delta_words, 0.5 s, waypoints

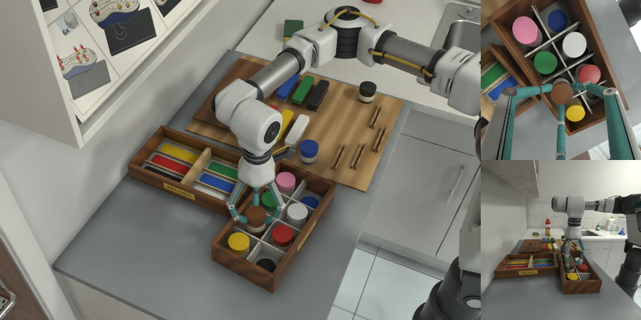R 31 1010 742, 0 100 0, -4 0 -100, 42, tips 0 -26 199, 25 15 199, -23 15 199. Base. Camera 1087, 0 74 67, 100 0 0

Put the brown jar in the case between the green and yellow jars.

R down 20 tipaway 0 open 2t500499500i501500500m499501500 B500500500
